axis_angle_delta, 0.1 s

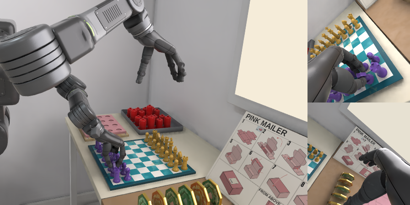R 434 -344 412, 5 0 -100, 100 0 5, 96, tips 15 -12 123, 21 106 124, 4 106 125, -13 107 122, -28 104 102. L 366 -174 58, 3 -1 -100, -100 -1 -3, 9, tips 15 -34 125, 24 -58 126, 7 -59 126, -10 -43 56, -22 -42 51. Base. Camera 88 -1032 565, 42 86 -28, 91 -42 7

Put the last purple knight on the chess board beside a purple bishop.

right position: 0.0 0.0 0.0; thumb: 0.0 0.0 0.0
left position: 0.0 0.0 0.0; rotation: 0.12 -0.48 0.87 0.1; gripper: 1.2; thumb: 0.0 0.1 0.0; index: 0.0 -0.2 0.0; middle: 0.0 -0.2 0.0; ring: 0.0 0.0 0.0; little: 0.1 0.1 0.0
base: 0.0 0.0 0.0
